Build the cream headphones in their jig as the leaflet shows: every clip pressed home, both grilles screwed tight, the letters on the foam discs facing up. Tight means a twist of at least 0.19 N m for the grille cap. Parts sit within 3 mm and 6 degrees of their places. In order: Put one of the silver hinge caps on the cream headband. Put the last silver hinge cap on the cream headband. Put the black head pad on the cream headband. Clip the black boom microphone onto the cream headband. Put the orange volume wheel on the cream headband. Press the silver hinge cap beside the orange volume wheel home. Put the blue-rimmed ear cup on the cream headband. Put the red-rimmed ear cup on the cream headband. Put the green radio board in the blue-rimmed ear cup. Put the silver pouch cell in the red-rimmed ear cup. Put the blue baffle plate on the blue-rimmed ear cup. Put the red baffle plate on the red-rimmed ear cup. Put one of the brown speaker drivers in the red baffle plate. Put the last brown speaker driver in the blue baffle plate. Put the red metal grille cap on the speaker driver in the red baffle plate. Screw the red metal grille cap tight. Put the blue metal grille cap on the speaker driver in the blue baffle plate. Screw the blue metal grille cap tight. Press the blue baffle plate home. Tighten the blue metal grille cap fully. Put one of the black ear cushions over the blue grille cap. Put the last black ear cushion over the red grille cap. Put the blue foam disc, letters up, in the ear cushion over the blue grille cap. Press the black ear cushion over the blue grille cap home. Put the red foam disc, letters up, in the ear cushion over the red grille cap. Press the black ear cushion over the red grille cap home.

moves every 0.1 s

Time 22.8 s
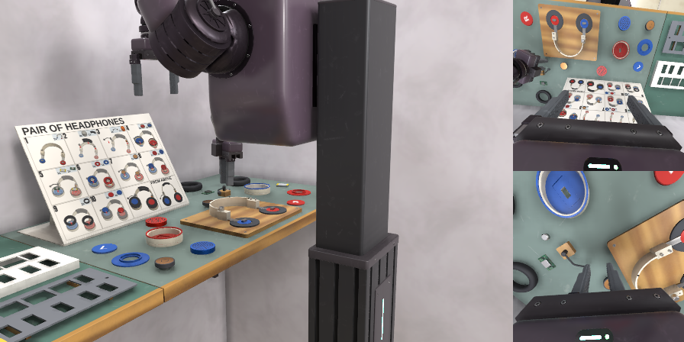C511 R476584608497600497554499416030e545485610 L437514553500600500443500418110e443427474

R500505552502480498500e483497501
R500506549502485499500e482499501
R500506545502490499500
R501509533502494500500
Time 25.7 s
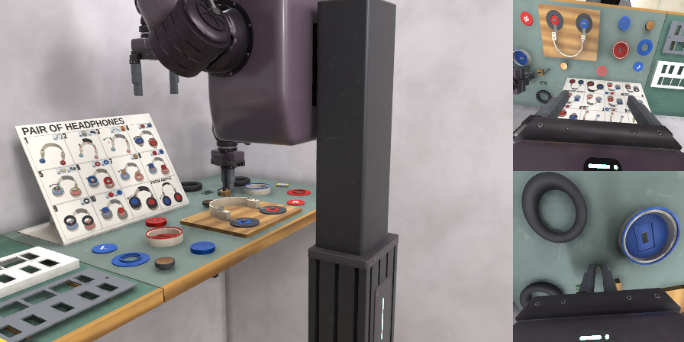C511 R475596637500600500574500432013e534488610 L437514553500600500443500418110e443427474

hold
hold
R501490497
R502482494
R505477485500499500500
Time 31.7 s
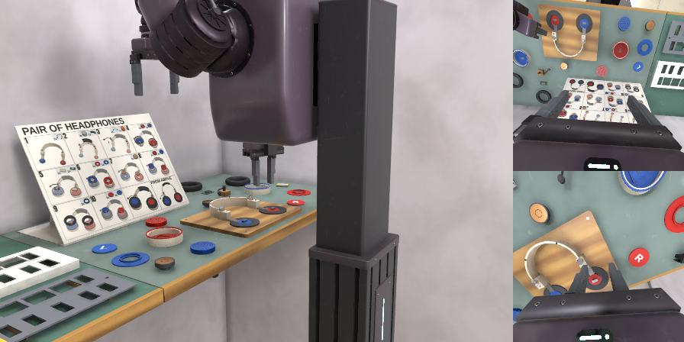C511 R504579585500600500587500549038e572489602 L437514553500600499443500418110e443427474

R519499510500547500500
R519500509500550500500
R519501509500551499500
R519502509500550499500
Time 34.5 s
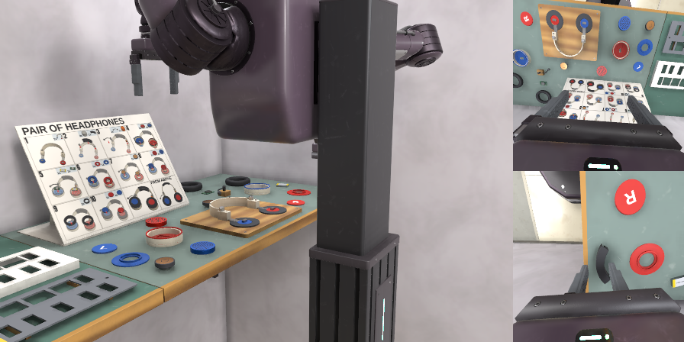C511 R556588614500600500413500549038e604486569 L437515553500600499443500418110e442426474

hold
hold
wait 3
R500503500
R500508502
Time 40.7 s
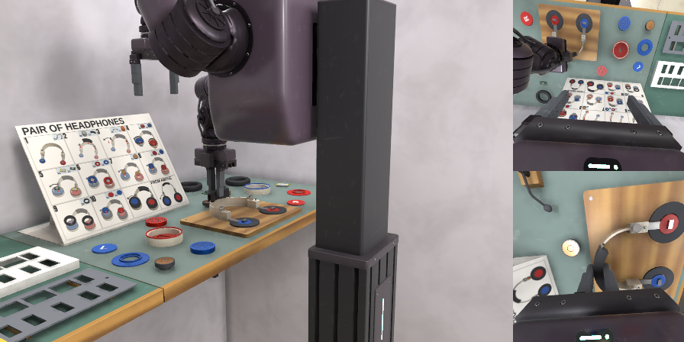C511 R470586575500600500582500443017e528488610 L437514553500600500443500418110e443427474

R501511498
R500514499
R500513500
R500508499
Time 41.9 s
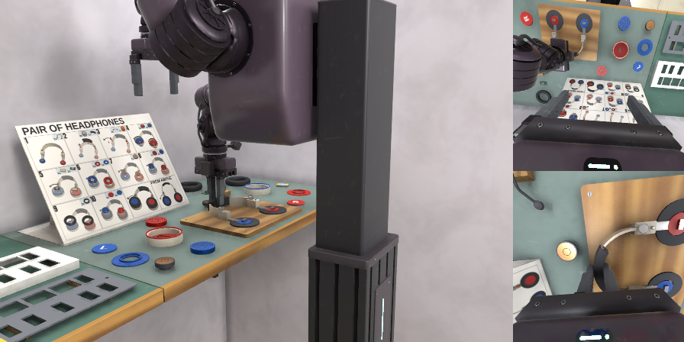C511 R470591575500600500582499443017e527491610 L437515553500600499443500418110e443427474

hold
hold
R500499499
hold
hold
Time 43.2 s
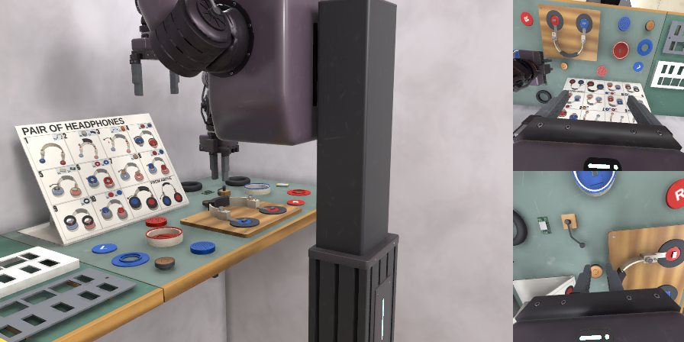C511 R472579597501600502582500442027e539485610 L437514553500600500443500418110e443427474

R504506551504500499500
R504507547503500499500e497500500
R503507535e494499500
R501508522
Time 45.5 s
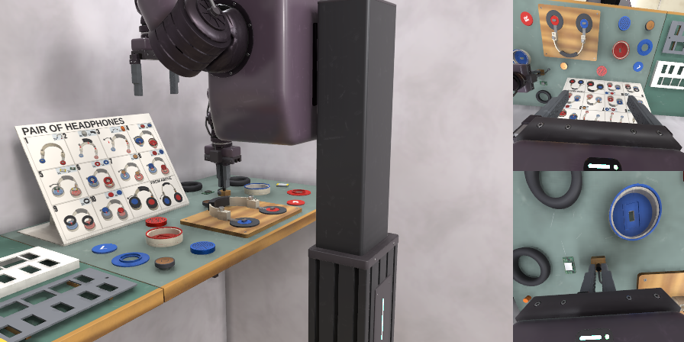C511 R473590624502600506583502444009e537488610 L437514553500600500443500418110e443427474

hold
hold
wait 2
R500489498
R501479494
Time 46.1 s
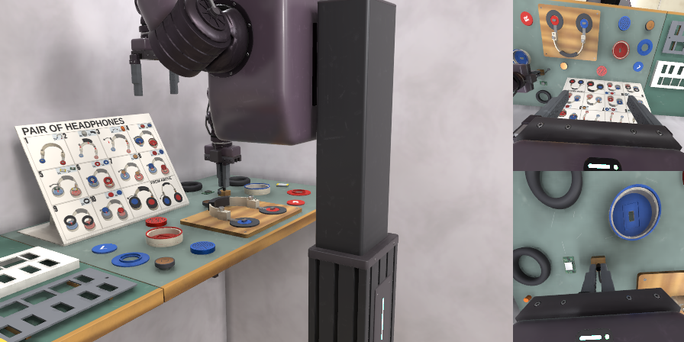C511 R473590624502600506583502444008e538487610 L437514553500600499443500418110e443427474

R502475479
R503478462
R504485450
R505492445499500500500e496496499
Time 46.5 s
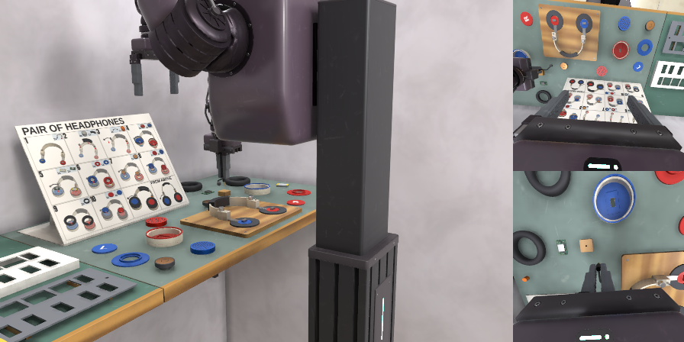C511 R474580609501600506583503444008e541485610 L437514553500600499443500418110e443427474

R504496444498501500500
R504496444497501500500
R504497443497501500500
R504497443497501501500
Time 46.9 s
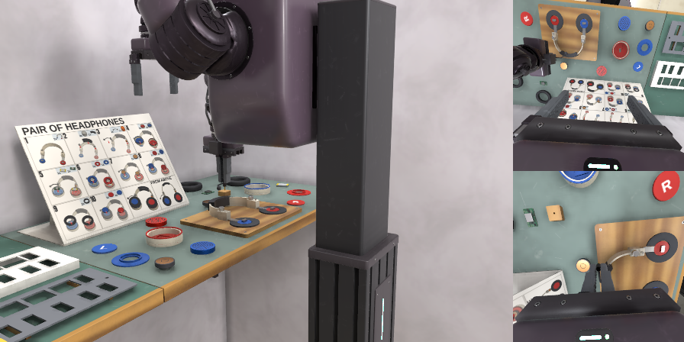C511 R476578585501600503582501442008e538484610 L437514553500600499443500418110e443427474

R504497443497501501500e479496500
R504497444497501501500e470491497
R504499446e465494496
R504501450
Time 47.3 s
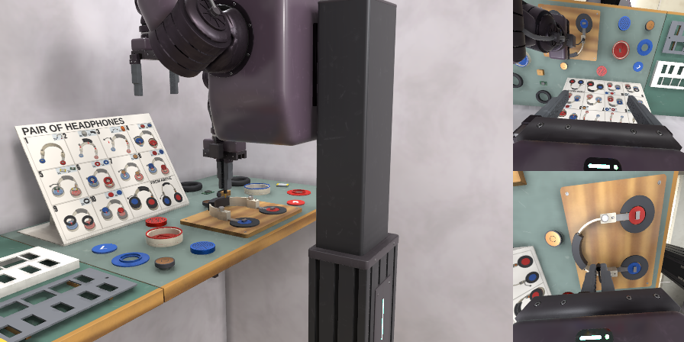C511 R477577561499600500581500441008e526482609 L437514553500600499443500418110e443427474

R503503462499500500500
R502506475
R501507487
R501506495
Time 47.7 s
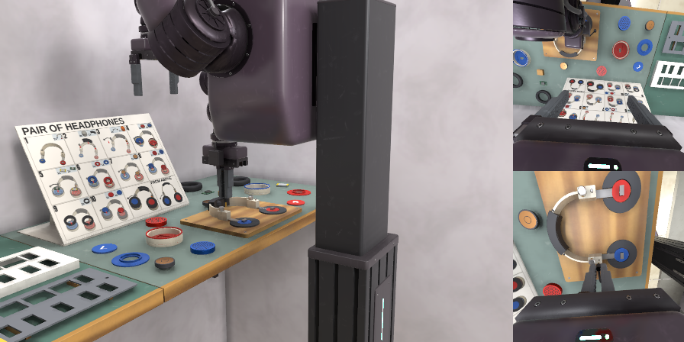C511 R478579550499600499581500441008e515485607 L437515553500600500443500418110e443427474

hold
hold
hold
hold
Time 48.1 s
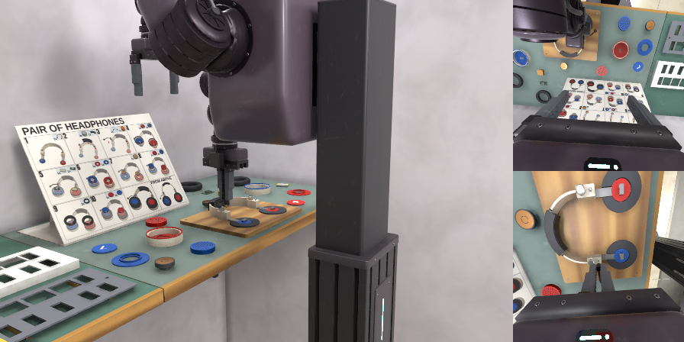C511 R479581549499600499581500441008e515485607 L437514553500600499443500418110e443427474

R500500499
R500500499
hold
hold
R500501499499501501500
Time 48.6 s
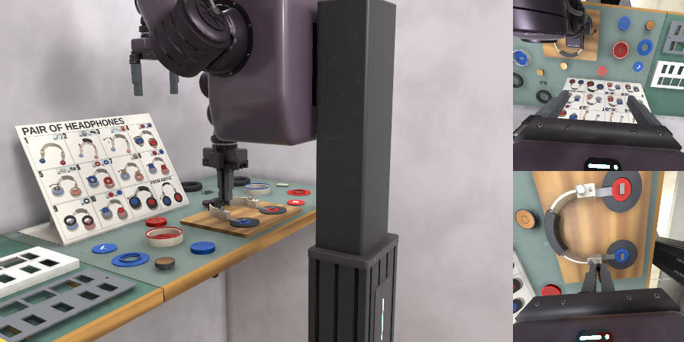C511 R478581549499600499581500441008e515485607 L437514553500600500443500418110e443427474

R500502499
R501505499
R501508499
R501509499
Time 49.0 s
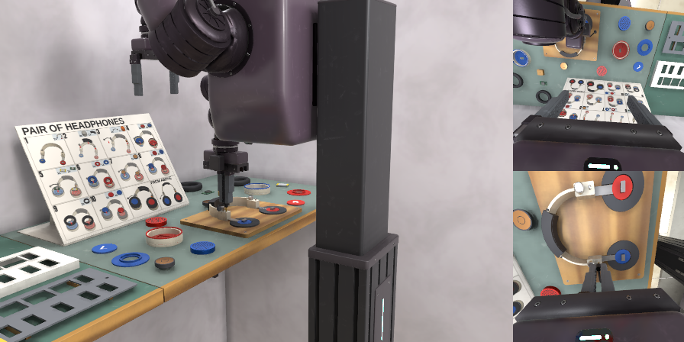C511 R479583550499600498580500441008e516487608 L437514553500600499443500418110e443427474

R500508498
R500507498
R500506499
R500504499500501501500
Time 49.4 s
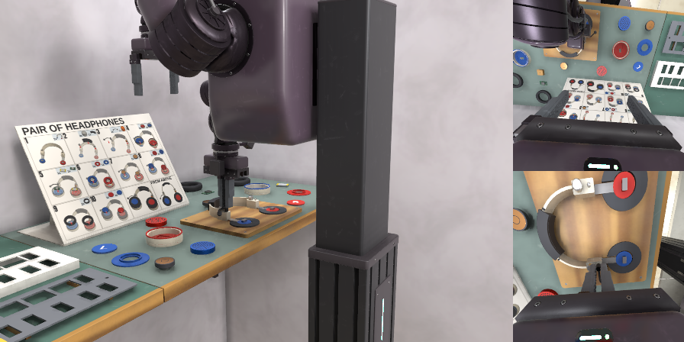C511 R479586549499600498581500441008e516488607 L437514553500600500443500418110e443427474

hold
hold
hold
R500503499
R500501499500500500514
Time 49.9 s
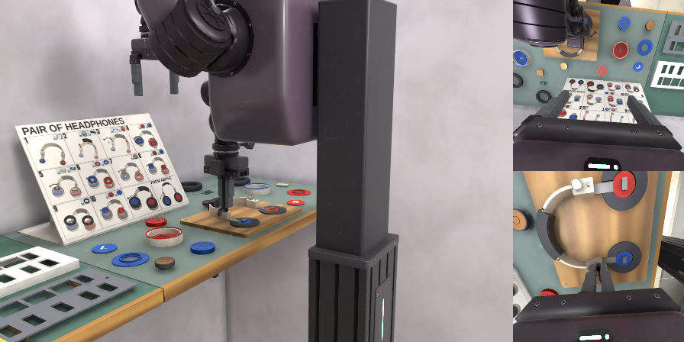C511 R479586549498600498580500440008e516489608 L437515553500600500443500418110e443427474

R500501499500500500507
hold
hold
hold
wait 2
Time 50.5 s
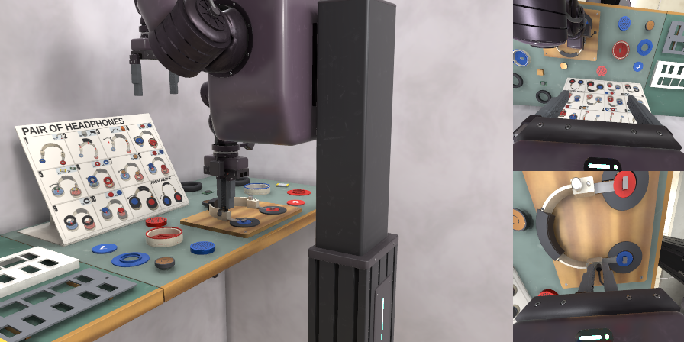C511 R478586549498600498580500440015e516489608 L437514553500600500443500418110e443427474

hold
R499491502
R496484507
R490484520500501500500
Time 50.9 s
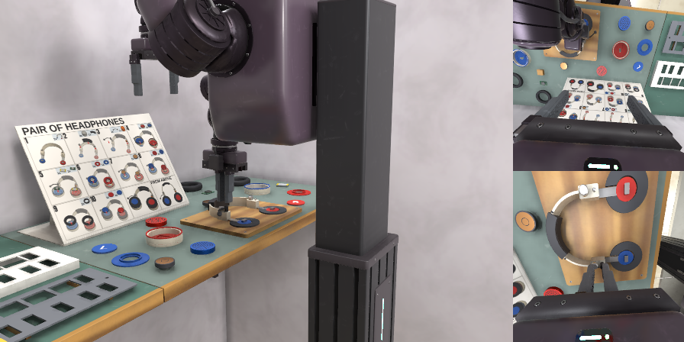C511 R478583551498600498580500440015e518487608 L437514553500600500443500418110e443427474

R484488534500503500514e520488504
R481494543499507501500
R479498545498510501500
R478500545498513502500
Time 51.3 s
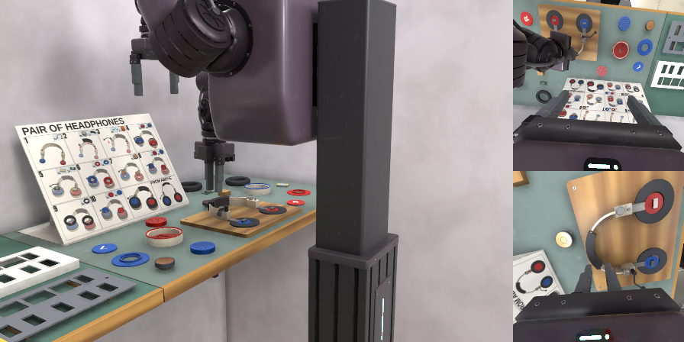C511 R468580571496600496572500431029e528484610 L437514553500600499443500418110e443427474

R478501545498517503500
R478501545498519503500
R478501545498519504500e503499500
R478501545498520504500
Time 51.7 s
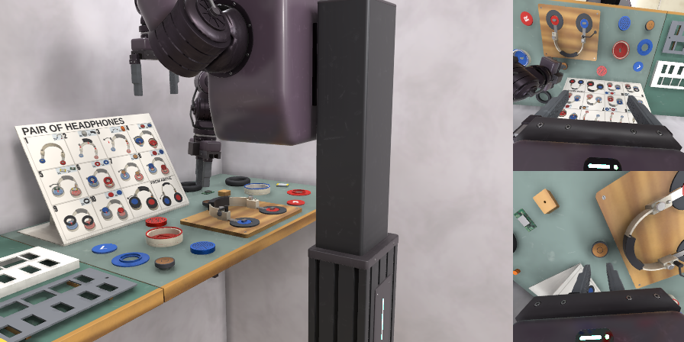C511 R458581592490599494550500414029e532485610 L437514553500600500443500418110e443427474

R477500546499520504500
R477501546499519504500
R477501545499519505500
R477501545500520505500
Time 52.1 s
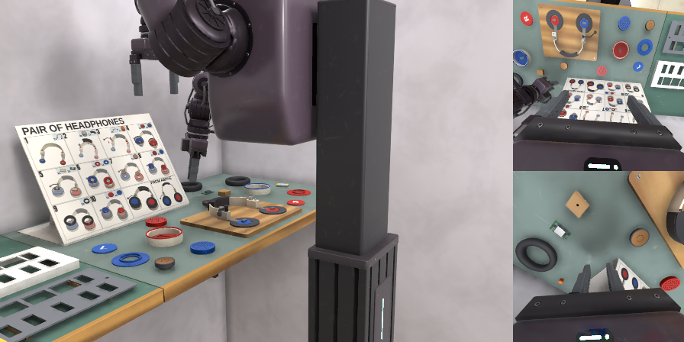C511 R448582613482598496522500403029e530486610 L437514553500600500443500418110e443427474

R474501544500520504500
R471502542500518504500e471505496
R467503537501515504500e465506493
R463506526501512503500e458509489
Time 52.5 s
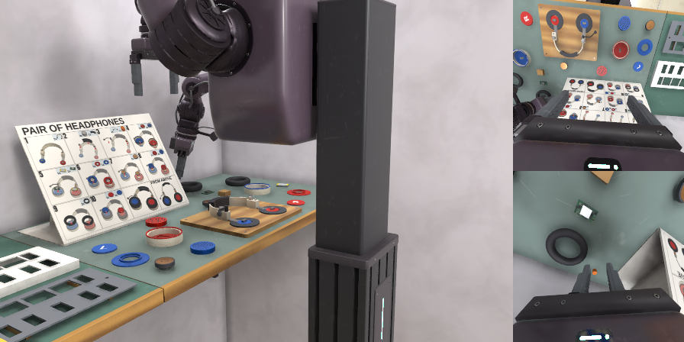C511 R434584631477597500497500400029e519489608 L437514553500600500443500418110e443427474

R462509513501508502500
R471510504501504501500
R483510500
R494509498
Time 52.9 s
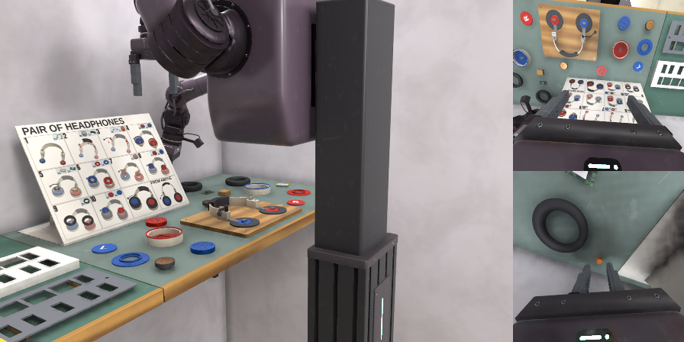C511 R423589633476597502491500400029e504493603 L437514553500600500443500418110e443427474

R499506498
R501503499
hold
hold
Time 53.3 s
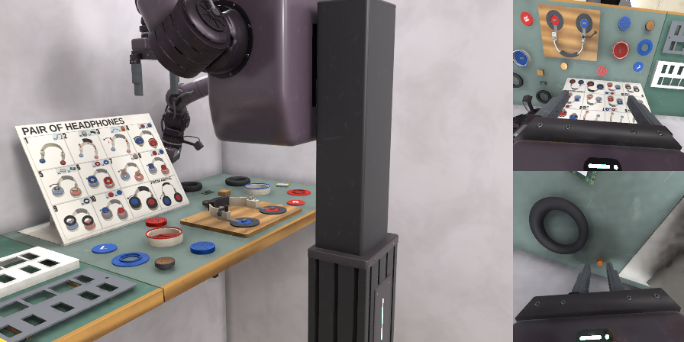C511 R423590634476597502491500400029e503495602 L437514553500600499443499418110e443427474

hold
hold
hold
R502498498
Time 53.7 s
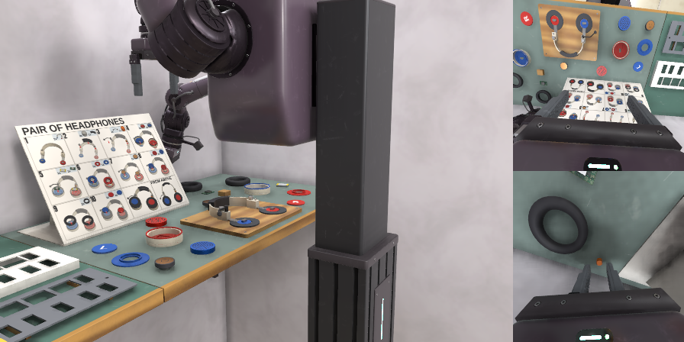C511 R423590634476597502491500400029e503495602 L437514553500600500443500418110e443427474

hold
R501498498
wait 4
R501499498
hold
hold
R501506497
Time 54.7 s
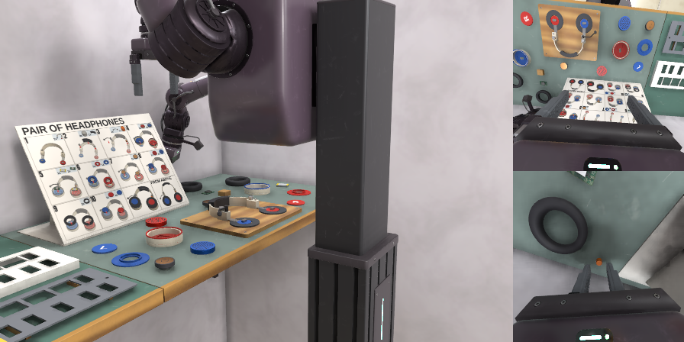C511 R423590633476597502491500400029e504494602 L437514553500600499443500418110e443427474

R501512496
R500512497
R500509498
hold
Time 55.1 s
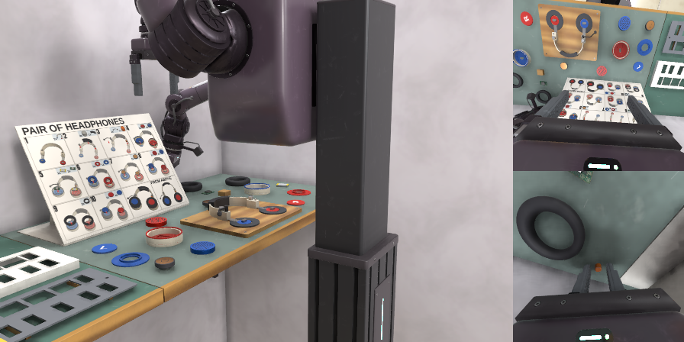C511 R423595633476597502491500400029e502497601 L437514553500600499443500418110e443427474

hold
R501499498500500500471
hold
hold
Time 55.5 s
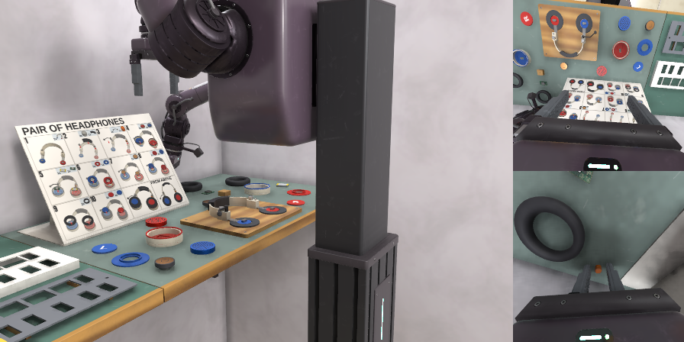C511 R423596633476597502491500400029e502498601 L437514553500600500443500418110e443427474

hold
hold
hold
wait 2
R506492497
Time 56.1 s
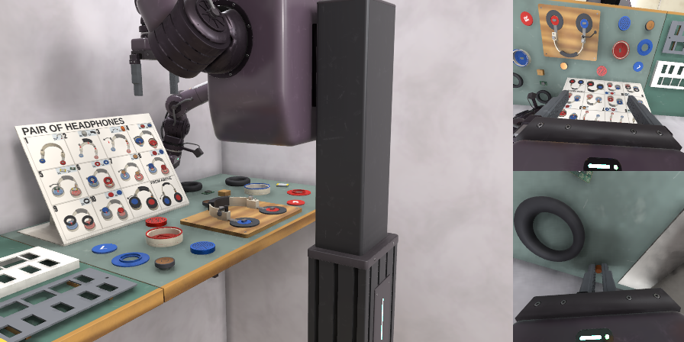C511 R423596633476597502491500400012e502498601 L437514553500600500443500418110e443427474

R512486495
R520485492500496500500
R526488489500491500500
R528490488500482500500
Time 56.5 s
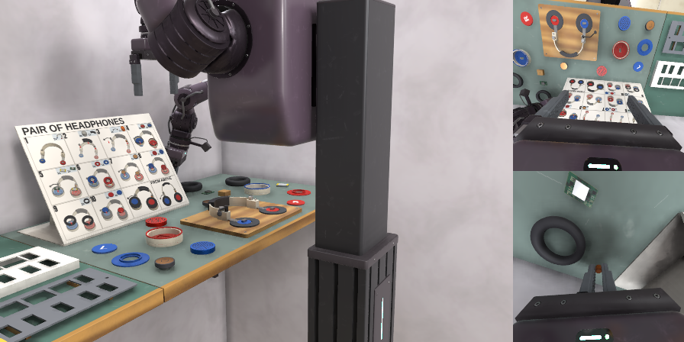C511 R429591631476597501496500400012e513493606 L437514553500600500443500418110e443427474

R528491487500473500500e521488507
R528492486500464500500e516486505
R528493485500457500500e511487503
R529493484500454499500e505487501
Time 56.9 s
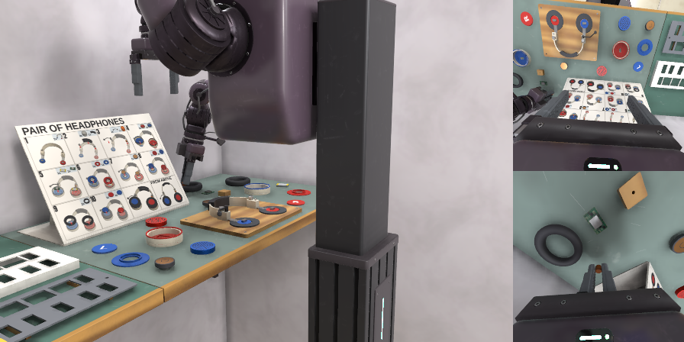C511 R443587625478597489548501412012e523488609 L437514553500600500443500418110e443427474

R529492483500453499500
R528492481500452500500
R526493479500452500500e497492499
R525493478500453499500e495496499
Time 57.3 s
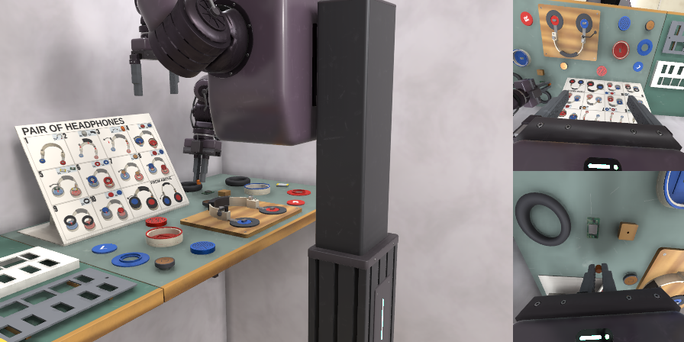C511 R455584617491597477594501466012e525482609 L437514553500600499443500418110e443427474

R524493477500453499500e495496499
R522492476500452500500e493491498
R521492475500453500500e491488497
R519493474500455500500e490485496
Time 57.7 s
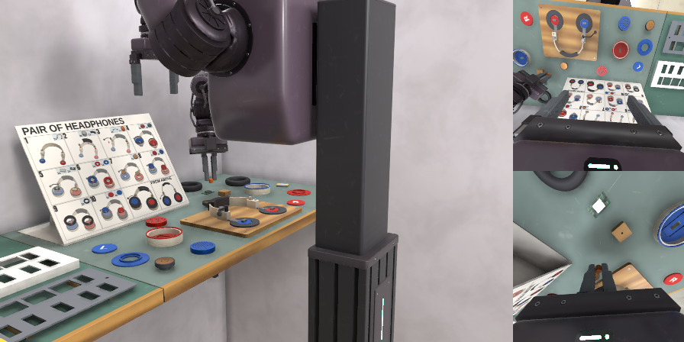C511 R465581607508597477593501537012e524478609 L437514553500600499443500418110e443427474

R518494474501459499500e491486496
R516493474501467500500
R515493474500476500500
R514494477499486500500
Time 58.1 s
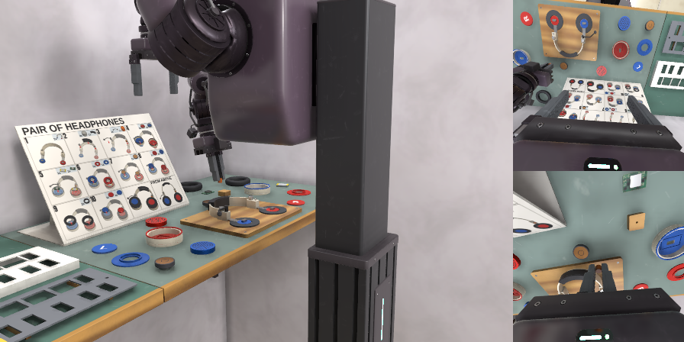C511 R472579596518597485563500578012e523473608 L437514553500600500443500418110e443427474

R511495481500493500500
R507498486
R504499491
hold
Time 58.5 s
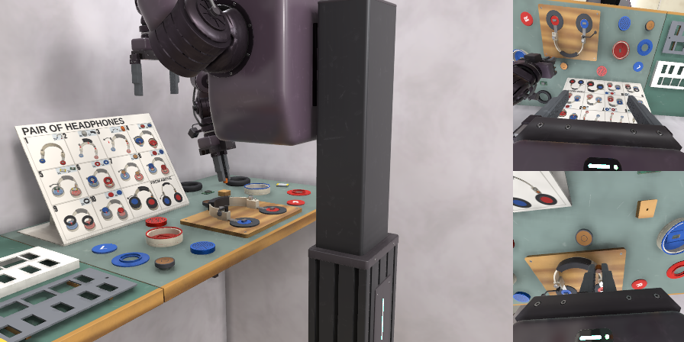C511 R475578591519597486558500582012e526472608 L437514553500600499443500418110e443427474

hold
hold
hold
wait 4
B496500500
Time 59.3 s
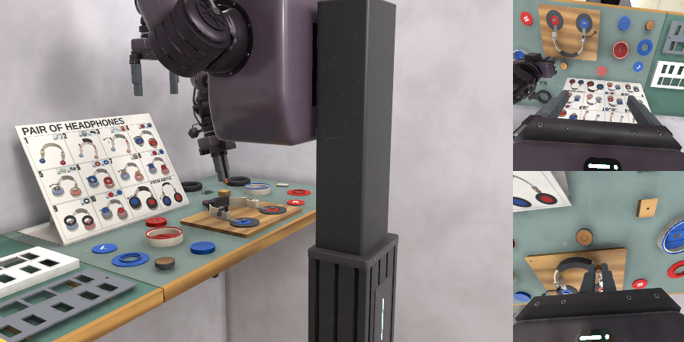C511 R476578590519597486558500582012e526472608 L437514553500600500443500418110e443427474

B484500500
R501499498 B472500500
B468500499
B475500499
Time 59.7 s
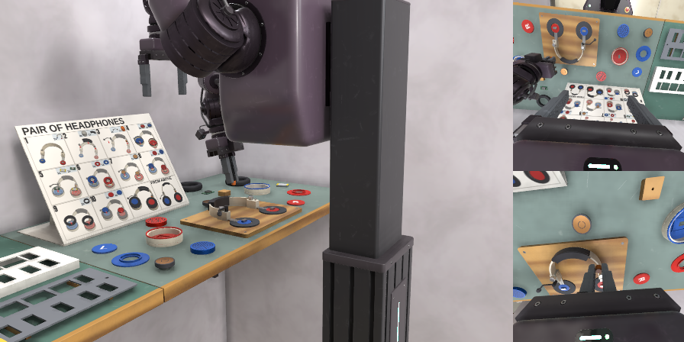C511 R484578585519597486558500581012e534472603 L445514548500600500443500418110e451426468

hold
hold
R492504504499500498500
hold
